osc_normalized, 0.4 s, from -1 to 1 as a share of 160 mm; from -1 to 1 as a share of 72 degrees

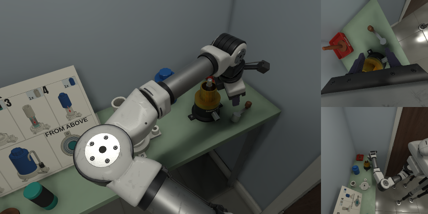R 622 -296 124, 6 -38 -92, -86 45 -24, 59. Camera 349 152 601, 58 -35 -73, -58 -81 -7

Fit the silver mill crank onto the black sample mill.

[-0.128, -0.062, -0.187, -0.084, 0.082, 0.467, -0.07]
